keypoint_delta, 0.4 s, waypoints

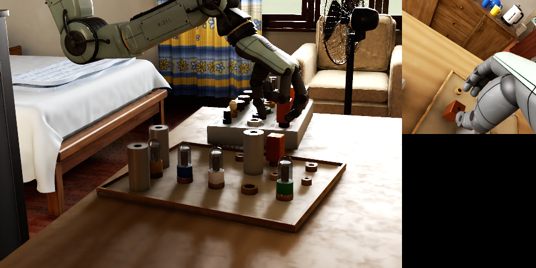R 153 307 1206, 0 100 0, 89 0 -46, 41, tips 19 26 149, 30 86 150, 8 87 150, -13 48 80. Camera 433, -1 28 96, 100 2 0

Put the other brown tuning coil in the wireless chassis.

R497512493502500500501500500t500500500i500500500m500500500r500500499
